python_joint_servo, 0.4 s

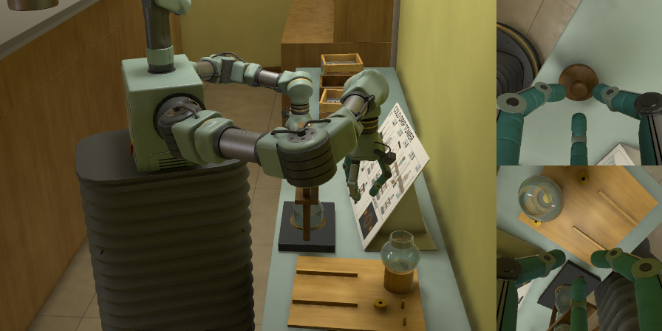R joints 106 65 -93 116 -120 120 26, 414 -338 261, 0 0 -100, -96 27 0, 32, tips 0 -25 145, 20 11 145, -20 12 145. L joints 69 54 -79 100 -136 103 58, 482 320 64, 0 0 -100, 71 71 0, 34, tips 0 25 146, 21 -13 146, -22 -13 147. Torso joints 325. Base. Camera -118 -1537 933, 20 88 -42, 97 -24 -4
right.servo_j([1.848, 1.133, -1.621, 2.022, -2.093, 2.098, 0.455])
right.gripper.move(0.032)
right.move_thumb(0.000, -0.025, 0.145)
right.move_index(0.020, 0.011, 0.145)
right.move_middle(-0.020, 0.012, 0.145)
left.servo_j([1.205, 0.948, -1.387, 1.752, -2.368, 1.802, 1.018])
left.gripper.move(0.034)
left.move_thumb(0.000, 0.025, 0.146)
left.move_index(0.021, -0.013, 0.146)
left.move_middle(-0.022, -0.013, 0.147)
torso.move(0.325)
base.move(0.000, 0.000, 0.000)

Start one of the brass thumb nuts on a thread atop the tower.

right.servo_j([1.647, 1.266, -1.687, 1.892, -2.146, 1.839, 0.289])
right.gripper.move(0.040)
right.move_thumb(0.000, -0.028, 0.146)
right.move_index(0.024, 0.014, 0.146)
right.move_middle(-0.024, 0.014, 0.146)
left.servo_j([1.205, 0.948, -1.388, 1.751, -2.368, 1.802, 1.018])
left.move_middle(-0.022, -0.013, 0.146)
